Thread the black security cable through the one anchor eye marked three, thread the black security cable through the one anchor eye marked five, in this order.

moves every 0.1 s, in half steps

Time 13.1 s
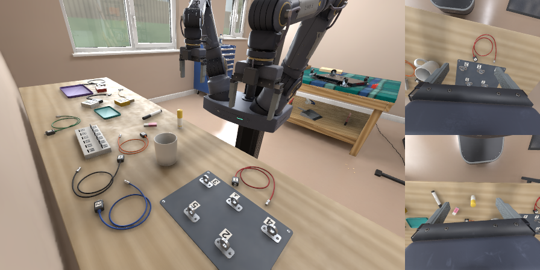C531 R490551459500600500577500436110e496468533 L536551370500600500577500436110e593476421

R501498502 L501498502
R501494502 L501494502
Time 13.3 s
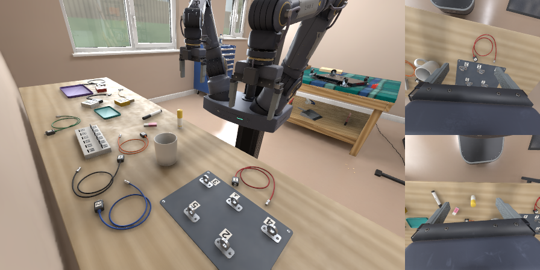C531 R490551459500600500577500436110e496468533 L536551370500600500577500436110e593476421

R501480502e500482500 L501480502e499482498
R501462502e500464500 L501462502e500464500
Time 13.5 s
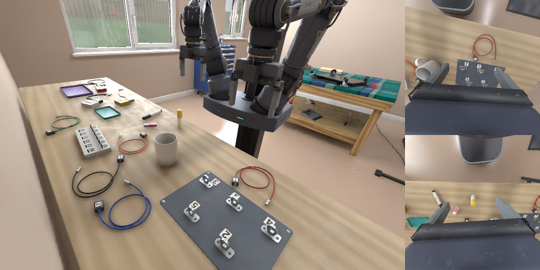C531 R490548459500600500577500436110e496467533 L536548370500600500577500436110e593475421

R501450502e500454500 L501448502e500454500
R501448502e500456500 L501448502e500456500
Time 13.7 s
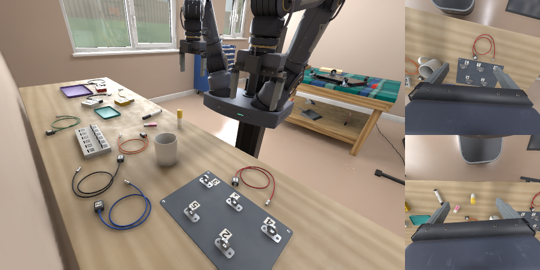C531 R490543459500600500577500436110e496462534 L536543370500600500577500436110e594470421

R501454502e500456500 L501452502e499458498
R501466502e499456496 L501466502e498458497
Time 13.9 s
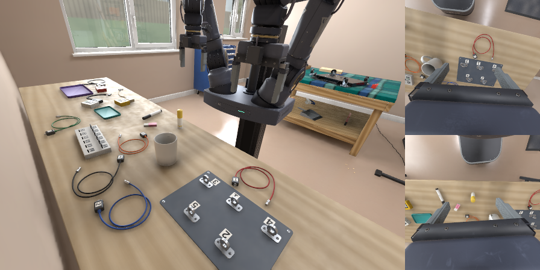C531 R490539459500600500577500436110e496457534 L536538370500600500577500436110e594465421

R501484502e498472494 L501484502e498474497
L501496502
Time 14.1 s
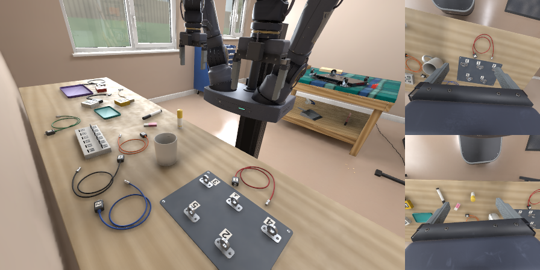C531 R490538459500600500577500436110e496454533 L536537370500600500577500436110e593462421

hold
hold
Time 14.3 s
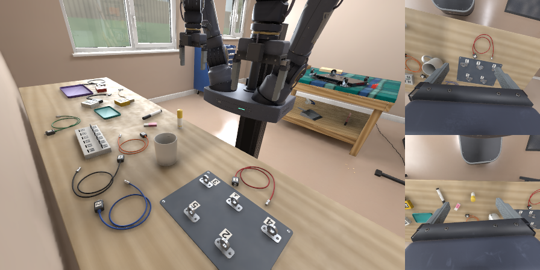C531 R490538459500600500577500436110e496454533 L536537370500600500577500436110e593462421

hold
hold
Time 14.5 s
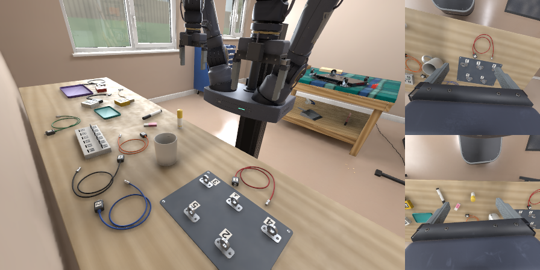C531 R490538459500600500577500436110e496454533 L536537370500600500577500436110e593462421

B503505499
B509513497
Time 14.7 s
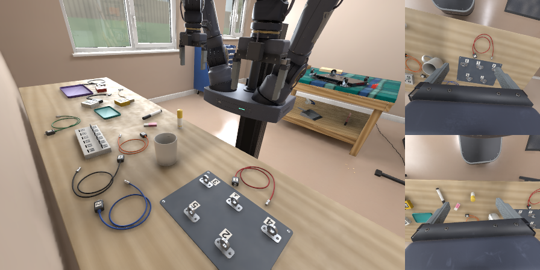C531 R490538458500600500577500436110e496454533 L536537369500600500577500436110e594462420

B517523494
B524532492
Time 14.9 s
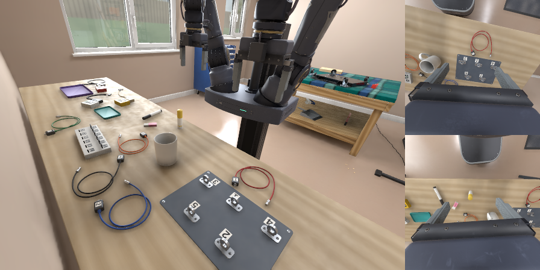C531 R491538453500600500576500435110e497454528 L536537363500600500576500435110e594462415

B529540490
R503498500 B534547488
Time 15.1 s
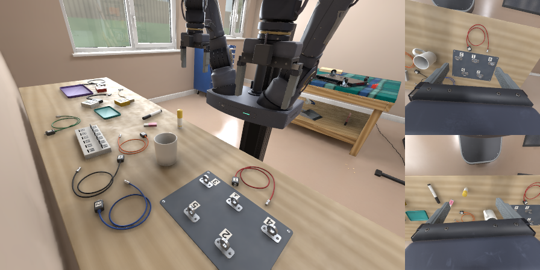C531 R493538443500600500575500434110e500454519 L536537353500600500575500434110e595462405

B537552487
B539554487
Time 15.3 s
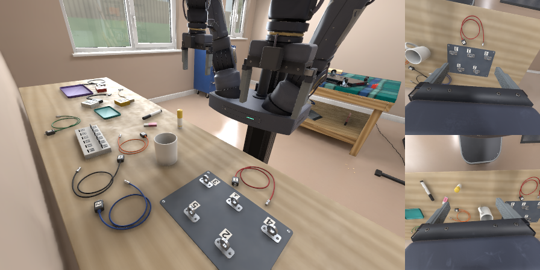C531 R495538432500600500574500432110e504454508 L537537341500600500574500433110e596462392

B540557486
B540556486
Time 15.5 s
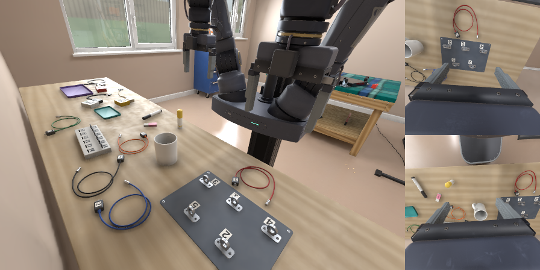C531 R498538419500600500572500431110e507454496 L537537327500600500573500431110e598462378

B539553487
B535548489
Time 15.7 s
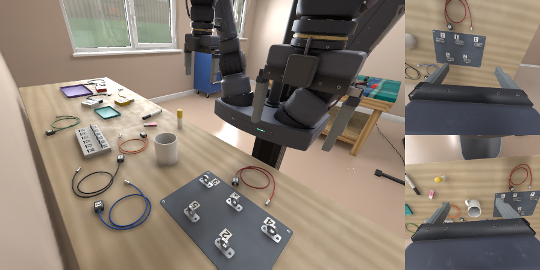C531 R499538407500600500571500430110e510454484 L538537315500600500571500430110e599462364

B532545489
B526538491
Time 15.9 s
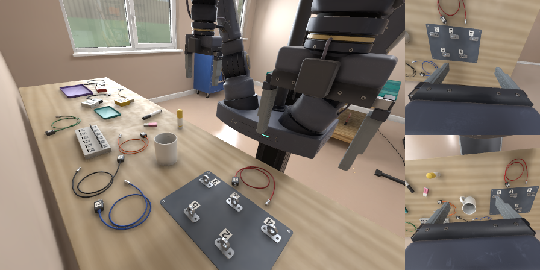C531 R501538398500600500570500429110e513454474 L537537305500600500570500429110e600462352

B521529493
B514519495
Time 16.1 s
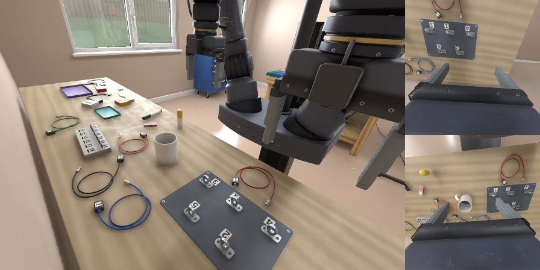C531 R502538392500600500569500428110e515454467 L537537298500600500570500428110e600462344

B507509497
hold
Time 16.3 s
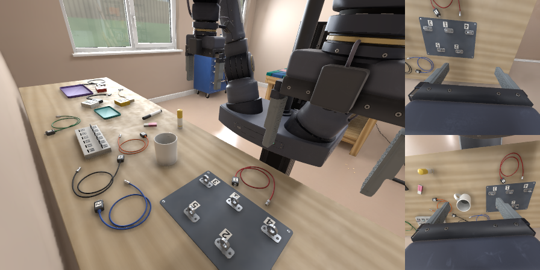C531 R501538391500600500569500428110e515454464 L537537297500600500569500428110e600462342

hold
hold
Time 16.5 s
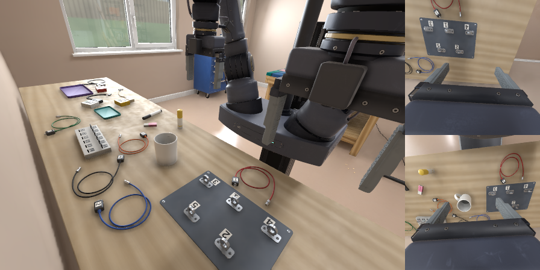C531 R501537391500600500569500428110e515454464 L537537298500600500569500428110e600462342

hold
hold
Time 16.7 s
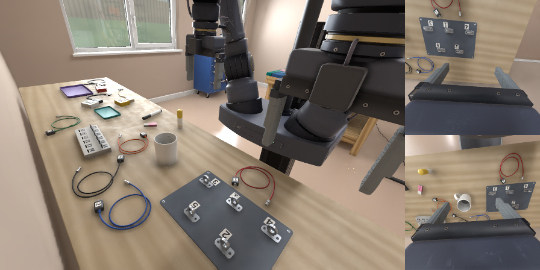C531 R501538391500600500569500428110e515454464 L537537297500600500569500428110e600462341

hold
hold
R486506499500494500497
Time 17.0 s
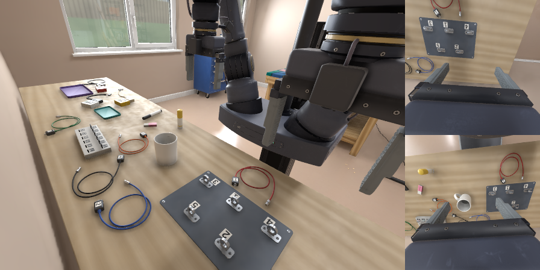C531 R501538391500600500569500428110e515454464 L537537297500600500569500428110e600462341

R468516496500488500491
R448526495500480500500
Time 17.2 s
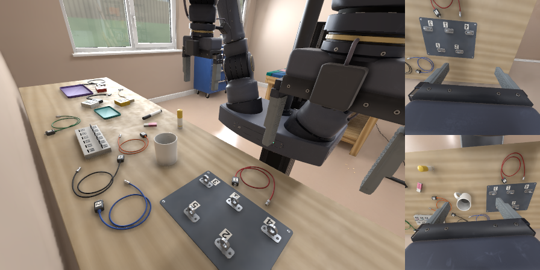C531 R498539390500600500572500431110e514454462 L537537297500600500569500428110e600462341

R433532492500476500481
R414540489500468500500
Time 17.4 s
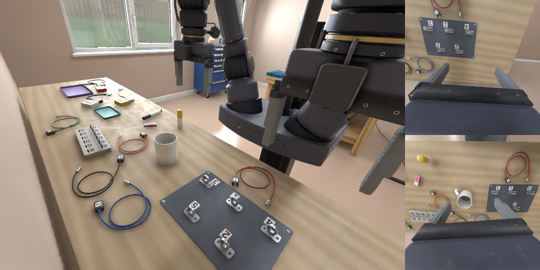C531 R492542389500600500578500437096e512455459 L537537297500600500569500428110e600462341

R399550486498462501486
R393560486498458501500
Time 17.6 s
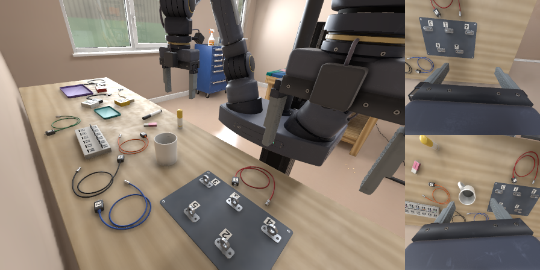C531 R481548388500600500585500448082e507457454 L537537297500600500569500428110e600462341

R396562486498460501491
R399566486498460501500
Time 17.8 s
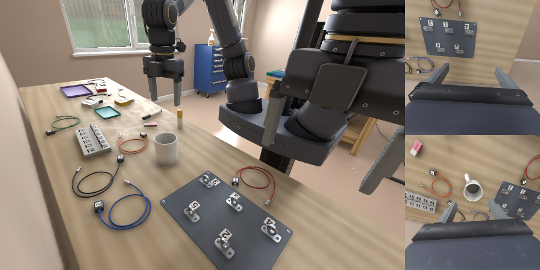C531 R470554386501600500592500461073e501460449 L537537297500600500569500428110e600462341

R399572486498458501490
R407574487498458501500
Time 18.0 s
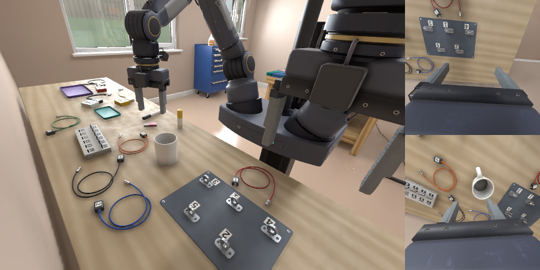C531 R460562384501600500597499475063e494465444 L537537297500600500569500428110e600462342

R410578487500460503491
R413584488500460503500
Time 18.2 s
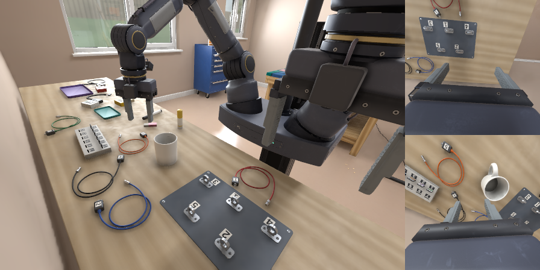C531 R450570383500600500599500490054e487471440 L537537297500600500569500428110e600462342

R417588486498458501493
R430580489498464501500
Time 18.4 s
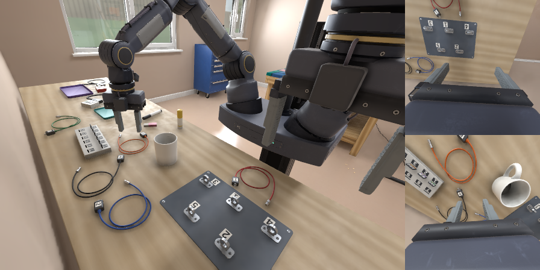C531 R441579382501600500600499505047e480479436 L537537297500600500569500428110e600462342

R443568491498470501497
R459550493498478501500
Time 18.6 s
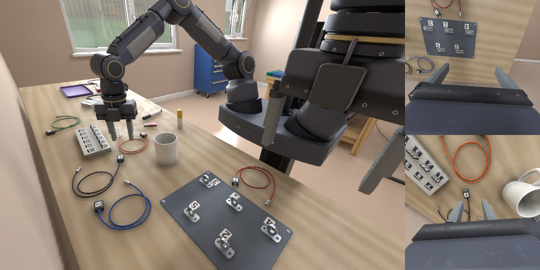C531 R435587381501600500599499516044e475486434 L537537297500600500569500428110e600462342

R472534495498484501500
R487516498
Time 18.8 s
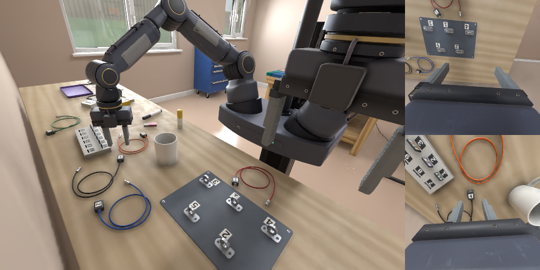C531 R432591380501600500598499522044e473490432 L537537297500600500569500428110e600462342

hold
hold
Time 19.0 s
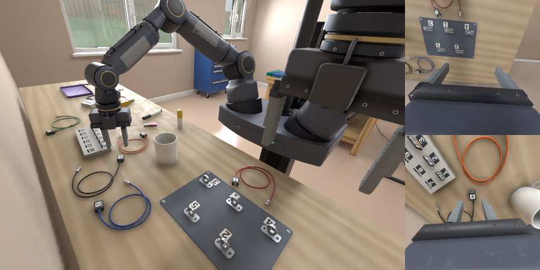C531 R431592380500600500597500523044e472491432 L537537297500600500569500428110e600462342

hold
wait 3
R503496500
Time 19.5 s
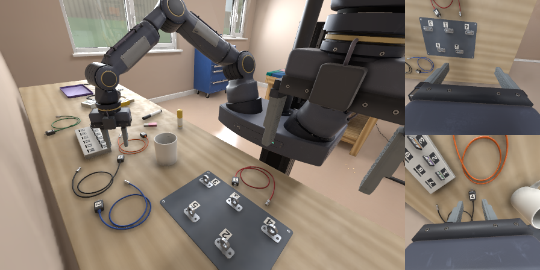C531 R431592380500600500597500523044e473491432 L537537297500600500569500428110e600462342

hold
hold
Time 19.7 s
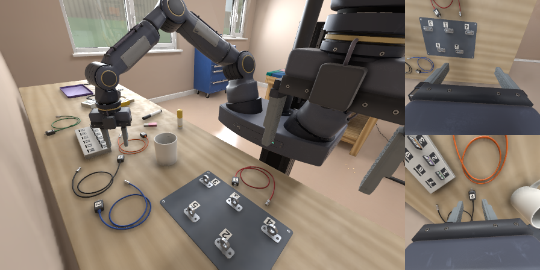C531 R431591380500600500597500523044e473491432 L537537297500600500569500428110e600462342

hold
R500524503
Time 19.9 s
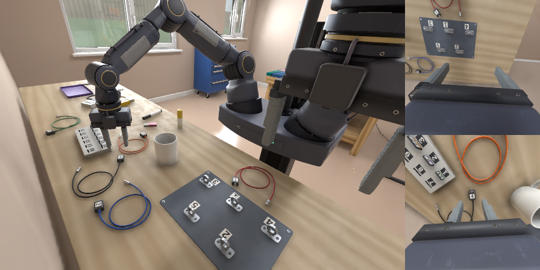C531 R431591380500600499597500523044e473491432 L537537297500600500569500428110e600462342

R500548503501498502500
R501554504
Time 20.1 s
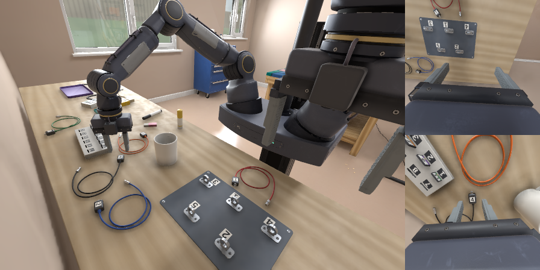C531 R431598380500600500597500523044e472493431 L537537297500600500569500428110e600462342

R501542502500500500500
R501538502
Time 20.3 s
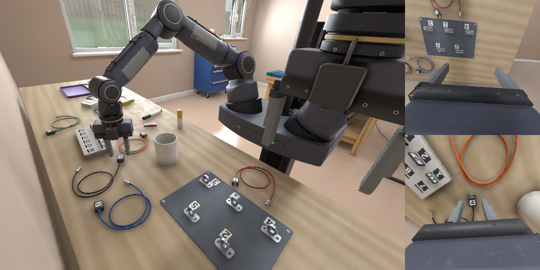C531 R431602380500600500597500523044e471496430 L537537297500600500569500428110e600462342

R501532502
R501520502
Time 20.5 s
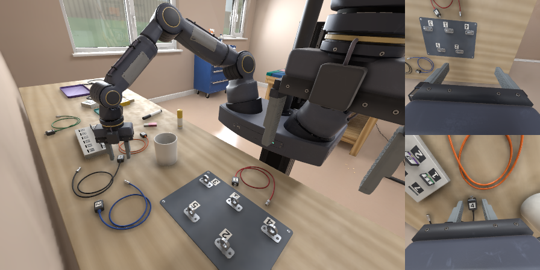C531 R431605380500600500597500523044e470498429 L537537297500600500569500428110e600462342

hold
hold
R501496502500500500460
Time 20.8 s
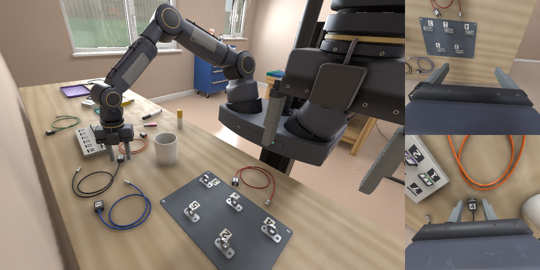C531 R431606380500600500597500523044e469499429 L537537297500600500569500428110e600462342

R501498502500500500460
R501498502500500500460
hold
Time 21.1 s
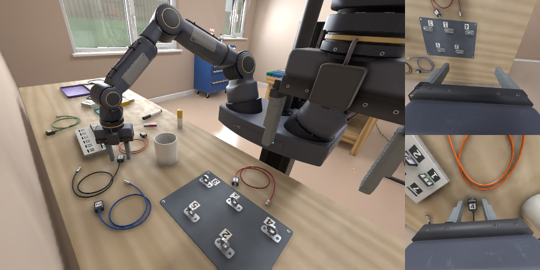C531 R431606380500600500597500523037e469499429 L537537297500600500569500428110e600462342

R501498502500500500463
hold
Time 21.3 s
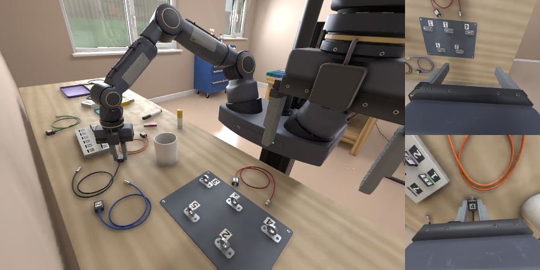C531 R431606380500600500597500523021e469499429 L537537297500600500569500428110e600462342

hold
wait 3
R504482502
